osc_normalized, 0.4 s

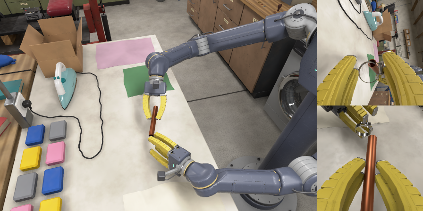R 707 -306 997, 45 63 -63, 81 -58 0, 18. L 766 -201 994, 27 -95 -15, -7 -17 98, 47. Camera 964 216 1698, -33 -60 -73, -87 50 -3

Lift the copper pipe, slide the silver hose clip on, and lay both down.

[-0.057, 0.011, 0.006, 0.001, -0.004, 0.136, 0.82, -0.003, -0.030, 0.004, -0.144, 0.163, 0.078, 0.24]
